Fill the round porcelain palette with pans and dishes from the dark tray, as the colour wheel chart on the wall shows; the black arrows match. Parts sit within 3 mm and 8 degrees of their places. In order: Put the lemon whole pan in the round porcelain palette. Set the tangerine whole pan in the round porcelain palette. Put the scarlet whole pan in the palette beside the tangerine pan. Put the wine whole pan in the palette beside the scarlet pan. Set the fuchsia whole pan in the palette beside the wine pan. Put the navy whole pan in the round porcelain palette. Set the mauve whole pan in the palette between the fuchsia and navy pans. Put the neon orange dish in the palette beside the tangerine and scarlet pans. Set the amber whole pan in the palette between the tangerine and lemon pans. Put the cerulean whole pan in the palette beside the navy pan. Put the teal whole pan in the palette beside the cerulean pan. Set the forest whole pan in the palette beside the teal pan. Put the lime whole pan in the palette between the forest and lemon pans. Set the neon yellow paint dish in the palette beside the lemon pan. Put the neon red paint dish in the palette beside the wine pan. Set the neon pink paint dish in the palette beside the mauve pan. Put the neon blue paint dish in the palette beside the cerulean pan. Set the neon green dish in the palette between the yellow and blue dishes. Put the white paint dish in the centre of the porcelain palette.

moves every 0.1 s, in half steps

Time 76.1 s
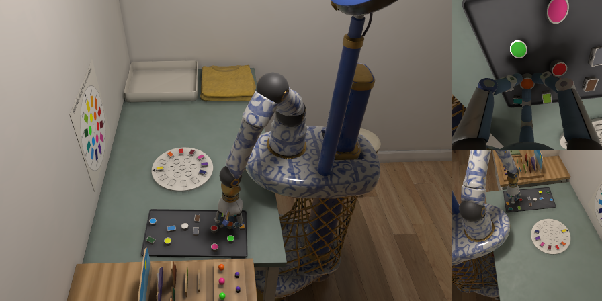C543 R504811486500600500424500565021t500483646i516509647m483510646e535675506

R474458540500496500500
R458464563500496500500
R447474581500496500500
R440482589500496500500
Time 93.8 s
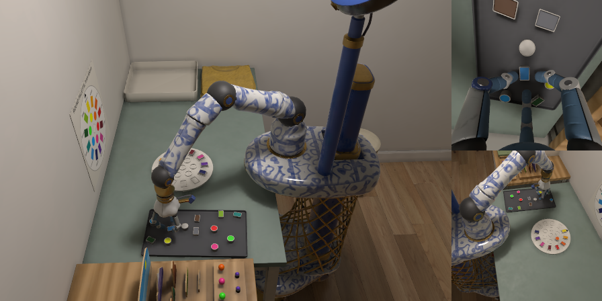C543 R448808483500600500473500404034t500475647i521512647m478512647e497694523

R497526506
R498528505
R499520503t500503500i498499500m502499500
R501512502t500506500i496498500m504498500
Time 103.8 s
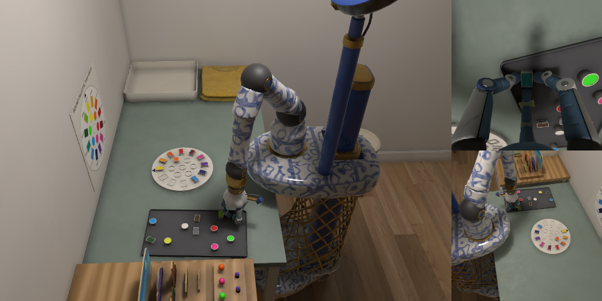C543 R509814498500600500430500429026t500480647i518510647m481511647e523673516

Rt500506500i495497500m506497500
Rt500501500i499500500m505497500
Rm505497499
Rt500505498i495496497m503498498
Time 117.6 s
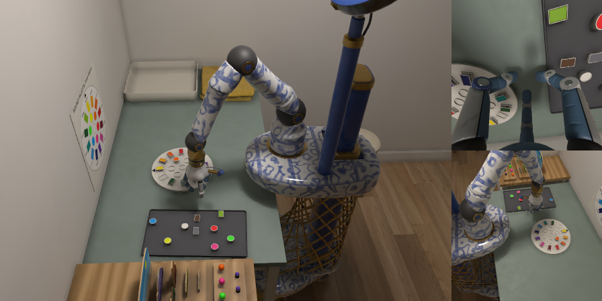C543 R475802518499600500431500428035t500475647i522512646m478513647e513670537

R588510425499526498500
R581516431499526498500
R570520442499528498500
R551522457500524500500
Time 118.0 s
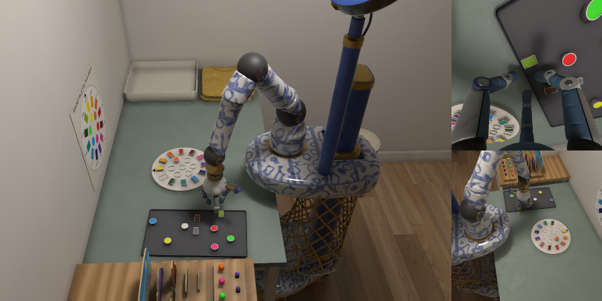C543 R491806504500600500418500443035t500475647i522512646m478513647e521669525

R531522473500516500500
R516516488499510498500
R505508497
hold
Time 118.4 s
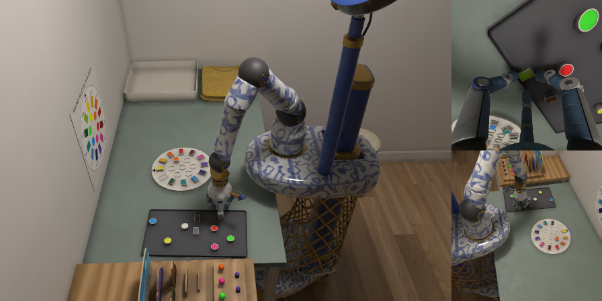C543 R494809502500600500415500448035t500475647i522512646m478513647e522671521

R500498500500500500500
hold
hold
R502510496
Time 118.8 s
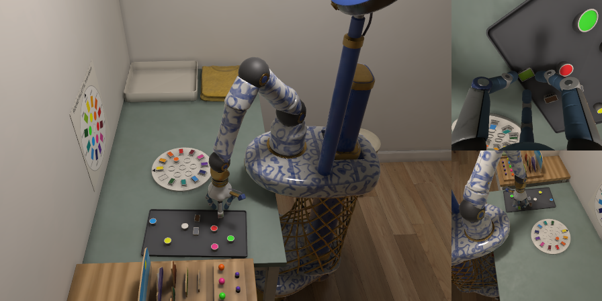C543 R494808502500600500415500448035t500475647i522512646m478513647e522671521

R502520492
R502526492
R501524497t500504500i498499500m502498500
R500518500t500506500i496498500m504497500
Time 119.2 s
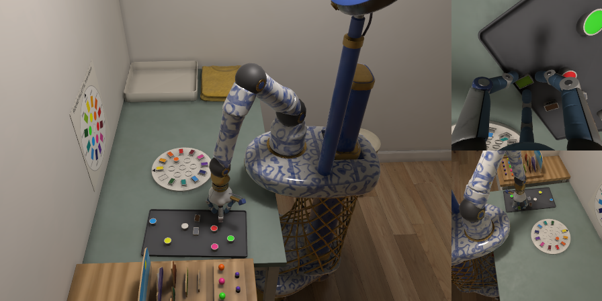C543 R495814500500600501415501448032t500476647i521512646m479512647e519675518

Rt500506500
R500502500t500506500i496498500m504498500
Rt500506500i496498500m504498500
Rt500501500i496498500m501500500
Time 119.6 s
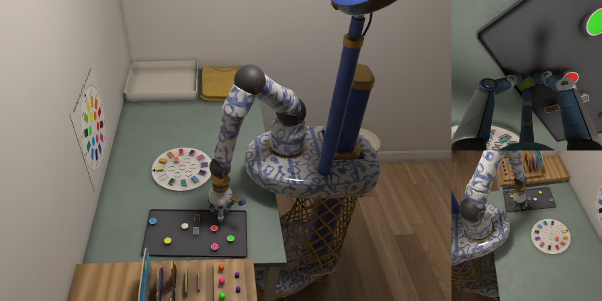C543 R495814500500600500415500448022t500483648i517510647m483511647e518675517

Ri496498500
Rt500504498i498499499m503498498
Rt500508497i495497497m507495497
Ri497498498
R500500500500502500500t500506498
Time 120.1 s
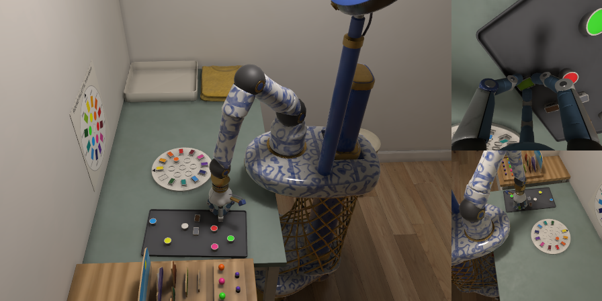C543 R495814500500600500415500448020t500483647i515509646m483511647e518675517

Ri497498498
Ri496498498
hold
hold
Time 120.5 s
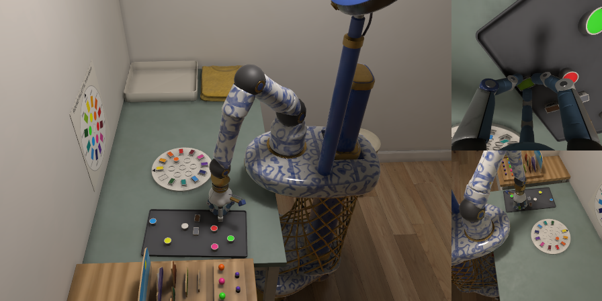C543 R495814500500600500414500449020t500484647i515509646m483511647e518676517

R500498500i496497498m506494497
R500488500
R498476504
R485464513500510500500
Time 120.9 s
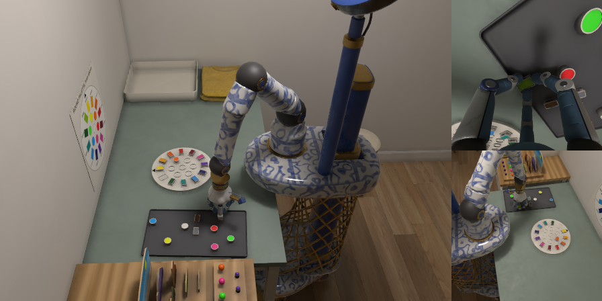C543 R495812501500600500414500449020t500484647i515509646m483511647e520674519

R468458525500520500500
R444460543500528500500t500506497i495497498
R427470558500530500500m507494497
R417478565500532500500
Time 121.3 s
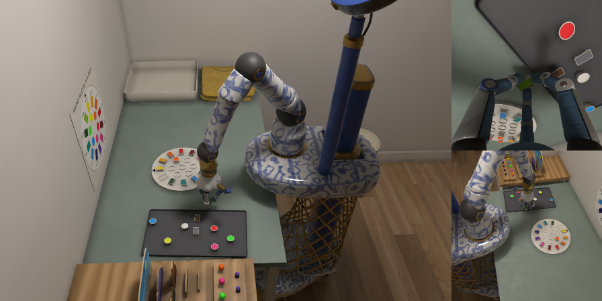C543 R482804511500600500405500468020t500484647i515509646m483511647e519670526

R417484565500532500500
R417488565500530500500
R416492566500530500500m507493496
R416494566500532500500t500507498i495497498e464520518
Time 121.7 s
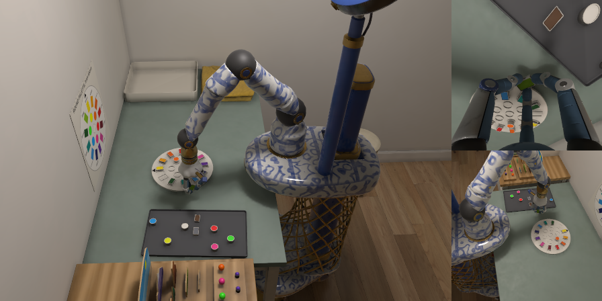C543 R464801525501600500401501490020t500484647i515509646m483510647e512672534

R417496568501532502500
R416500566501530502500
R416504566501530502500
R416508566500532500500
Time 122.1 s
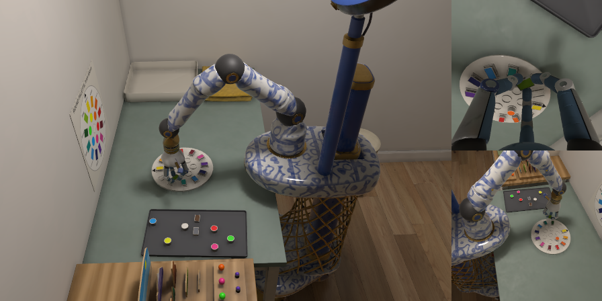C543 R447802539501600500401501513020t500484647i515509646m483510647e503678538

R421512563500532500500
R432516555501530502500
R446520542499528503500
R468524525499522503500
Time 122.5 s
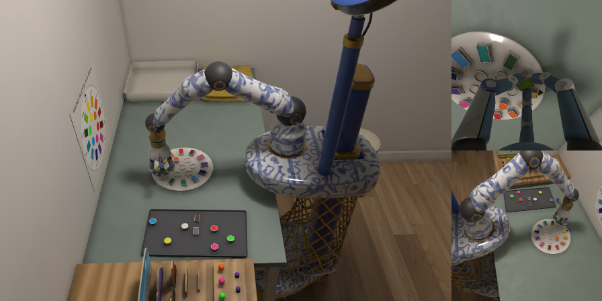C543 R434805550501600499406501534020t500484647i515509646m483510647e494687542

R486522512501512502500
R498514504
R500504500
hold
hold
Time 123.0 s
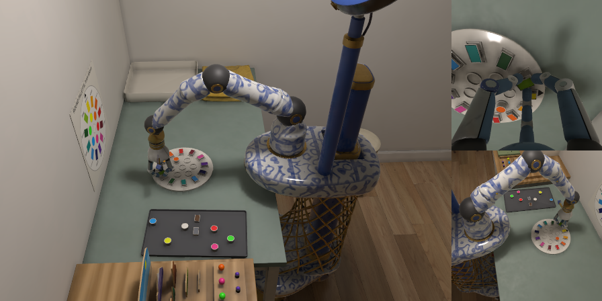C543 R433808551500600500407500537020t500484647i515509646m483510647e492690542

hold
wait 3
R504510500
R505520502500498500500
R504520502
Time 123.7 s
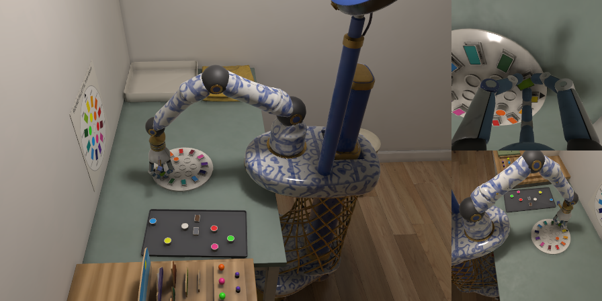C543 R433810551500600500407500536020t500484647i515509646m483510647e491691542

R501514502500498500500t500505497i497498498m505495497
R500508500t500502499i499499499m502498499
R500504500t500499500i501500500m499500500
Rt500499500i501501500m499501500
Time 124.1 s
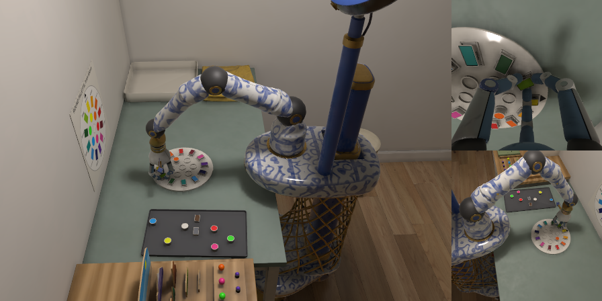C543 R434812551500600500406500535022t500483647i516509646m482511647e491692542

Rt500498500i502501500m498501500
Rt500497500i502501500m498501500
Rt500493500i505503500m495502500
Rt500493500
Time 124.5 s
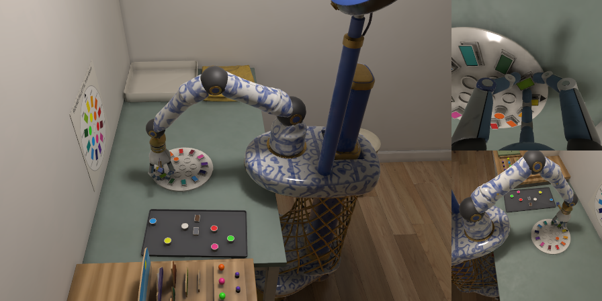C543 R434812551500600500406500535030t500478647i519511646m479513647e491692542

R500500500t500495499m498501499
hold
R500498500m501499500
R500486500
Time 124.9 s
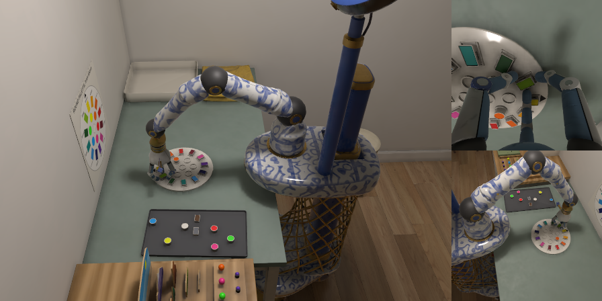C543 R434812551500600500406500535035t500474647i521513646m478513646e491692542

R502474495t500501500
R505464476
R510462453
R515468425
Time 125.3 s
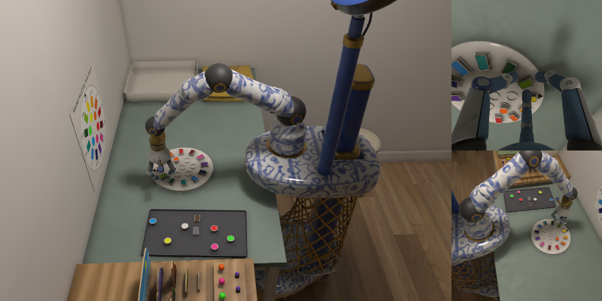C543 R435805544500600500406500535034t500475646i521513646m479512647e494687540

R519478404
R519486395
R519490392
R519494392
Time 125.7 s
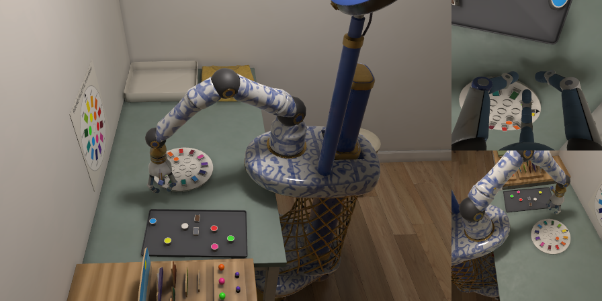C543 R438802522500600500406500535034t500475646i521513646m479512647e500686529

R520498394
R520500394
R520502394
R519504392
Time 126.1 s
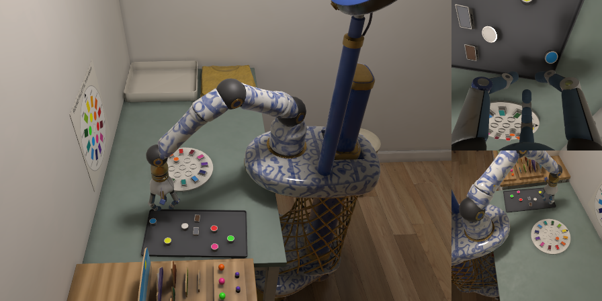C543 R442802499500600501406500535034t500475646i521513646m479512647e504688518

R519508395
R519510395
R519514400
R516518415497500499500
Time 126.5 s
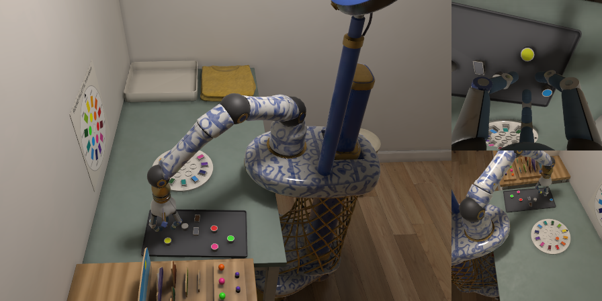C543 R446805478500600501406500535034t500475646i521513646m479512647e507695508

R513520433
R508518457
R504516475e506520483
R502510492
